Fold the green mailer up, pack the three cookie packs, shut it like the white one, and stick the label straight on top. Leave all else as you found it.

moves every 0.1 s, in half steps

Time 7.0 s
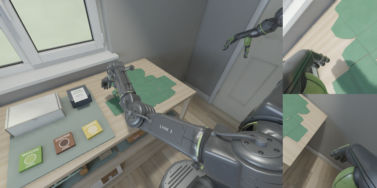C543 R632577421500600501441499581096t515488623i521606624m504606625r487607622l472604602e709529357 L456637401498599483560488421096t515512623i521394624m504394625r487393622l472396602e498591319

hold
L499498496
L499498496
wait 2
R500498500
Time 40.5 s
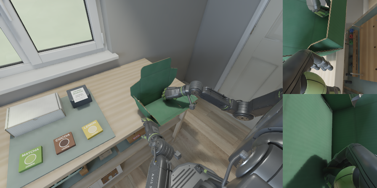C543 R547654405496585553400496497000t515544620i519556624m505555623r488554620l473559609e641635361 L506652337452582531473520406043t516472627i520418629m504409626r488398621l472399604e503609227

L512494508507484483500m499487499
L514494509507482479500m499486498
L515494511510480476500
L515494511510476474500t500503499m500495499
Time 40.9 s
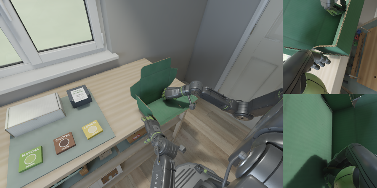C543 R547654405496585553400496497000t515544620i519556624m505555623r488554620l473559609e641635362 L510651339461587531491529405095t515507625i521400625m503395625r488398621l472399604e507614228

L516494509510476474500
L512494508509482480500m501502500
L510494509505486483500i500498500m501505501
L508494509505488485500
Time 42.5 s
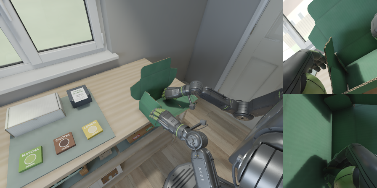C543 R547654405495585553400496497000t515544620i519556624m505555623r488554620l473559609e641635362 L526639349468583546553556436086t515502624i518398623m504404625r488404621l472404607e559640240

Li504500500l500499500
Lt500495500i504509502m500505500r500505500l500503501e488498498
L501502511503502503500i503511502e489498496
L500502515508500507500t500495500i502512502m500505500r500505500l500505502e493498496
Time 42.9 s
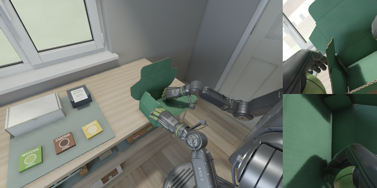C543 R547654405496585553400496497000t515544620i519556624m505555623r488554620l473559609e641635362 L526639349467581548552558438077t515498624i519403624m504409625r488408621l473409609e558640240

L500504515512500508500t500495500m500505500r500505500l499503501e496498492
L500504515514500509500t500499500i502513501m500505500r500505500l499504500e497496491
L500504515516500509500i502512501m500505500r500505500e493496489
L498504512516500509500i502511500m500505500r500505500l500504500e488496490
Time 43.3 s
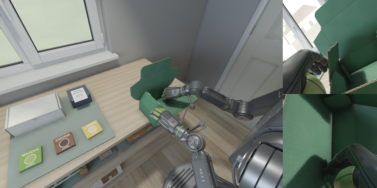C543 R547654405496585553400496497000t515544620i519556624m505555623r488554620l473559609e641635362 L525639351461574555550567446069t515497624i519412625m504414626r488413621l472414609e558639238

L499506510514500509500i502505500m500505500r500505500l500505500e492498491
L499506510515500507500i501509500m500505500r500505500l500506500e500498494
L499504510515500507500i501505500m500505500r500505500e508498494
L501506511510500507500t501490500i501503500m500502499r500504500l500501500
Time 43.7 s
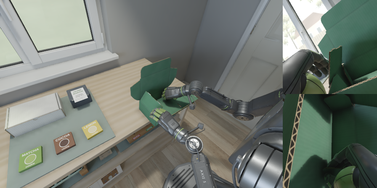C543 R547654405496585553400496497000t515544620i519556624m505555623r488554620l473559609e641635362 L524639353456565563548576455064t514498624i520417625m504420626r488419621l473420609e559639237

L505512510498504506500t502471498i501510499m500505498
L507516511485508502500t504455492i501520497m500509498
L503512509479516502500t504458490i501525496m500510498
L500508506477522501500t502476493i500524496m500510499r500503500l500503500
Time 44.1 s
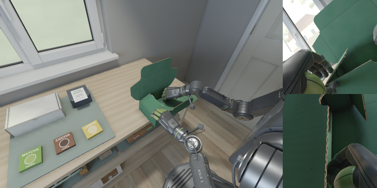C543 R547654405495585553400496497000t515544620i519556624m505555623r488554620l473559609e641635362 L526641354459569560542572445017t516461620i521430624m504430623r488422621l473420609e555639237

L497506503480524502500t501491497m500510499r500513500l500513500
L493504502485522502500t500503501i500507499m500505501
L493506502485520502500t499510503i500502500m500500501
L493506502483520501500t498516504i501498501m500498502
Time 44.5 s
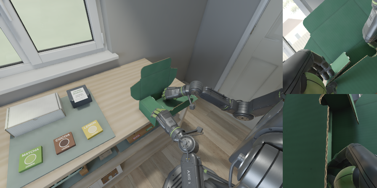C543 R547654405495585553400496497000t515544620i519556624m505555623r488554620l473559609e641635362 L525640353467574558533567434013t517463620i520434624m504436623r488434621l473432609e540636235

L491506503481526500500
L491506503479530502500t499518502i501486501m500485501r500488500l500486500
L491506503480526502500i501484500m500483500l500485500
L493506502485520502500t500510501i500484500r500487500
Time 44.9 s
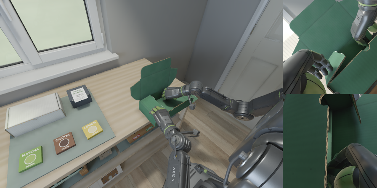C543 R547654405495585553400496497000t515544620i519556624m505555623r488554620l473559609e641635362 L524641353476581554518558421046t515483624i521421625m504423625r488426622l473422610e520628235

L493502502487518500500i500491500m500496500
L495500503487518500500
L494500506485524502500i501500500l500499500
L494500506483528501500t500502500i501500500m500499500r500497500l500497500
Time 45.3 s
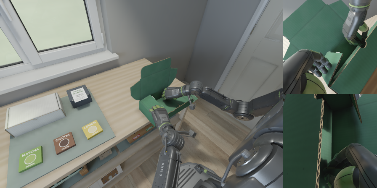C543 R547654405495585553400496497000t515544620i519556624m505555623r488554620l473559609e641635362 L523641353484586548503549413057t515487625i521412625m504419625r488419622l473417609e508620237

L490500505481530500500i501501500m500498500
L492500506481530500500i501502500
L492500506483528501500i501504501
L492502506485528500500i501505501
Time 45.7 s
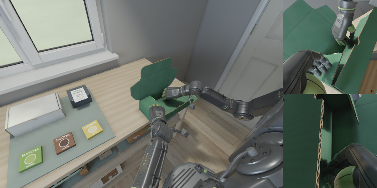C543 R547654405496585553400496497000t515544620i519556624m505555623r488554620l473559609e641635362 L522641353492591541486539409060t515489625i521411625m504417625r488417622l473415609e494606241

L491502508484530499500i501506501
L491500510481532500500i501507500
L491500510480532502500i500507500m500500501
L491500510482532503500i500507500
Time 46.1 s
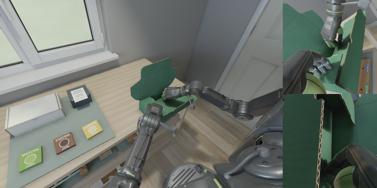C543 R547654405496585553400496497000t515544620i519556624m505555623r488554620l473559609e641635362 L520641354500596529462527412058t515489625i521415626m504417625r488417622l473415609e486594247

L491500510482532503500
L493502510484532505500i500505500
L496502511483530507500
L498502514483530507500
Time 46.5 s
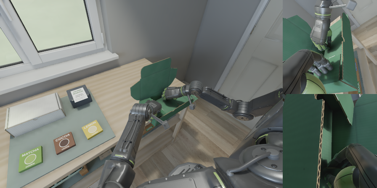C543 R547654405496585553400496497000t515544620i519556624m505555623r488554620l473559609e641635361 L518640355501598518442515420056t515489625i521418626m504418626r488417622l473415609e483590255

L498502514483532507500i500503499
L496502513484532510500m500499500e496492551
L496500513484532510500
L496500513484528510500i500501500m500499500
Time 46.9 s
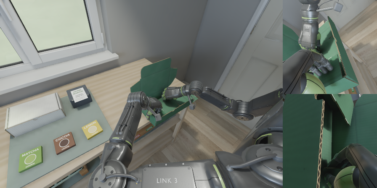C543 R547654405495585553400496497000t515544620i519556624m505555623r488554620l473559609e641635362 L517640357498600507424503435056t515489625i521419625m504417625r488417622l473415609e482589266

L497502510490518505500
L499504504i500500501
hold
hold
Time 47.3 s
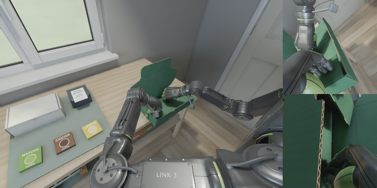C543 R547654405495585553400496497000t515544620i519556624m505555623r488554620l473559609e641635362 L517640357498600505420501440056t515489625i521419625m504417625r488417622l473415609e483588271

Li500499500
L501506503499500502500t500498500i500501500m500503500r500502500l500502500
L508516509493500510500t501493500i500504500m500502500
L516530516486502519500t501482498i500510499m500505499
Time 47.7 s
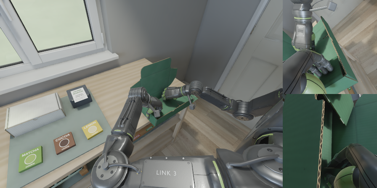C543 R547654405496585553400496497000t515544620i519556624m505555623r488554620l473559609e641635362 L518641358493600501420495440050t515485625i521422625m504419625r488418622l473417609e483588272

L517536518482502524500t500500499i500499500m500501500
L516536516482500524500t499505500
L505534506488502519500i500493500
L490534497492504512500
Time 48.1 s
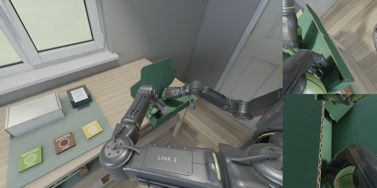C543 R547654405495585553400496497000t515544620i519556624m505555623r488554620l473559609e641635361 L519648359478597491421477443052t515486624i521419625m504419625r488419622l473417609e485589282

L482528492499504502500
L482524492504502495500t500495500i500504500r500505500l500504500
L487516494507500490500t500487500i500512500r500512500l500512500
L496508501509500486500i500500501r500512500
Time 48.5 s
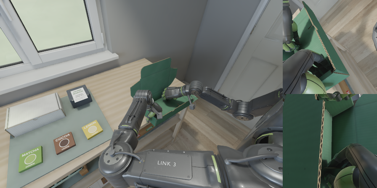C543 R547654405495585553400496497000t515544620i519556624m505555623r488554620l473559609e641635362 L517653358483598495419483444043t515479625i521423625m504419625r488426622l473425609e485591279

L499504502509502484500t500489500i500497500r500505500l500511500
L497504501511502485500t500490500r500496500l500512500
L497504501511500485500t501498500i500504500m500501500r500499500l499498500
L499504504509500486500t501489496i500513499m500505499r500503499l500493500
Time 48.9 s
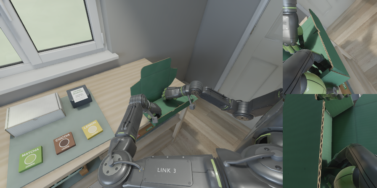C543 R547654405495585553400496497000t515544620i519556624m505555623r488554620l473559609e641635362 L518653358494600503417497444034t515469624i521421626m504420625r488425622l472431610e485594274

L497502503505500491500t503477490i500520497m500510498l500494500
L495500503t505465482i499525494m500513497r500506499
L499496502t505466481i499522493m500511497r500505499l500502500
Lt504466482i499524493m500509498r500506499
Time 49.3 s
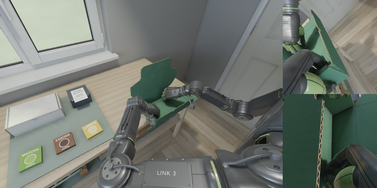C543 R547654405496585553400497497000t515544620i519556624m505555623r488554620l473559609e641635362 L517654357497600504417500444015t516460621i520431624m504431623r488431621l473428610e485594273

L501494504m500508498r500505499
L502490507t504469483i500520494m500507499r500504500l500502500
L505488510t504471483i500517494m500506499r500503500
L507486511i500518493m500506499r500503500l500502500
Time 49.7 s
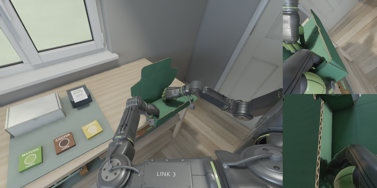C543 R547654405496585553400497497000t515544620i519555624m505555623r488554620l473559609e641635362 L516654357497600503417499444004t517456620i521437624m504436623r488436620l473430610e485594272

Lt503470483i499519493r500503499l500503499
L506490508t503469482m500506498
Li499519493m501507498r500503500l500502500
Lt503468481i499520492l500502500
L505490512t502474486i499517494m500506498r500502500l500501500
L497488522t501489495i500506498m500502499r500501499
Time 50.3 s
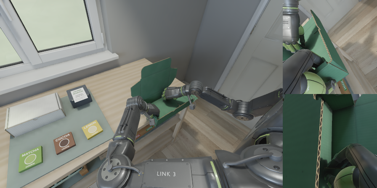C543 R547654405496585553400497497000t515544620i519555624m505555623r488554620l473559609e641635362 L516654357497600503417499444004t516456622i520438624m505437624r487437621l473433609e485594272

L489486534501500498500t500501500i501499500m499499500r500499499l500498500e502492528
L484486543t500502499i500496500m500496500r500496500l500496500
L483482541501500498500t498502499i500493501m500494501r500494500l500494500
L489454528t497511500i500492501m500493501r500494501l500495500
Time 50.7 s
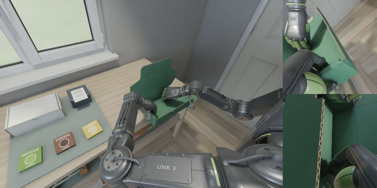C543 R547654405495585553400496497000t515544620i519556624m505555623r488554620l473559609e641635361 L513651363498600503417500444014t518463623i521435624m504434624r487434621l473430609e486593278

L494420513t497514501i500496501m500497501r500497501l500498500
L487416494t497515501m500499501r500498501
L477438480t499507501m500500501
L478478483t500501501
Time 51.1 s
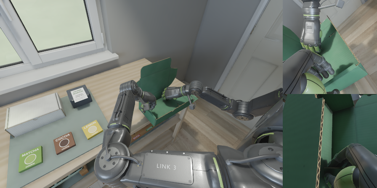C543 R547654405495585553400496497000t515544620i519556624m505555623r488554620l473559609e641635361 L510637363498600504417500444032t515477624i521431625m504431625r487430621l473428609e483587276

L488516492498500499500
L496532499
L499532504i500499500
L499536502i500499500e502506501
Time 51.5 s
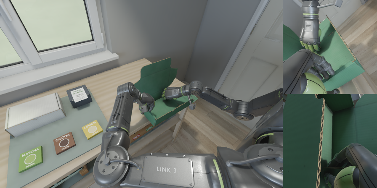C543 R547654405495585553400496497000t515545620i519556624m505555623r488554620l473559609e641635361 L508638362499600504417502444029t515476625i521432625m504432624r487430621l473428609e483588275

L496546501m500498501
L494546498i500496502m500496502
Li500495502m500495503
Li500493503m500493504
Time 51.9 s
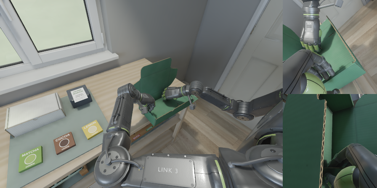C543 R547654405495585553400496497000t515545620i519556624m505555623r488554620l473559609e641635362 L509639362500600506417504444027t515476625i521434624m504434623r487430621l473428609e483588275

Li500492503m500492504
L492538498t500502500i500489503m500489504r500498500l499498500
L490508497i500488503m499488504
L496472501t500504500i500486503m499486504r500496500l500496500
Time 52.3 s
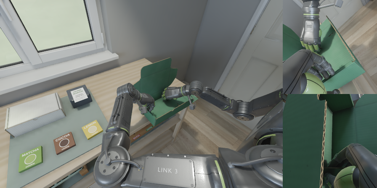C543 R547654405495585553400496497000t515545620i519556624m505555623r488554620l473559609e641635362 L508639362500600505417503444031t515477625i521432625m504432624r487429622l473427609e483588275

L523464528495496503500t500515500i499475500m499476502r500486500l500485500
L549472557496494501500t500523500i500479498m500477498r500482501l500480499
L561492572496492499500i500487498m501486498r500482500l500485498
L561502574496492499500i500497499m501497498r500488500e524500570
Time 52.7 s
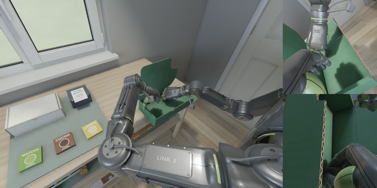C543 R547654405495585553400496497000t515545620i519556624m505555623r488554620l473559609e641635361 L516633371499600501419500441079t514498625i521404625m504403626r487411622l472407608e485587286

L545528556495492496500i500501500r500494499l500497499e525508560
L526556538495494496500
L510578522495496496500l500498499
L502580513495498496500
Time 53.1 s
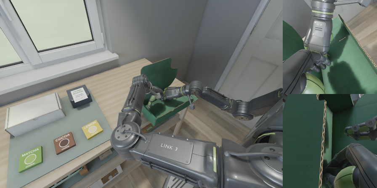C543 R547654405495585553400496497000t515545620i519556624m505555623r488554620l473559609e641635361 L523644380502600497422500437082t515501625i521405625m504405625r487405621l472404607e491591295

L498570506
L499558504
L499548502l500501501
R507540490492498491500t504523488i501482493m500494498r500498499l500499500 L499542502500500500500l500500501
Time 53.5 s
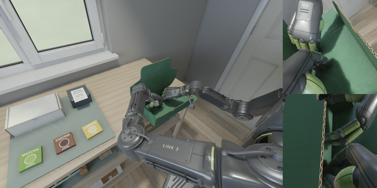C543 R547654405495585553400496497000t515545620i519556624m505555623r488554620l473559609e641635361 L523656381503600496422500437082t515501625i521405625m504405625r487405621l473404606e494597297

R505516485492490491500t501509496i501493498m500498499r500499500 L496530499m499499501
R500488479492480491500t500499500i500501500m500501500r500501500l500501500 L495530496
R511462491490472493500t500497500i499502499m500502499r500503500l500504500 Lt500496500m498497502
R533438508489472496500t501501499i499499499m500500499r500501500l500501500 Lt499494500m498497502
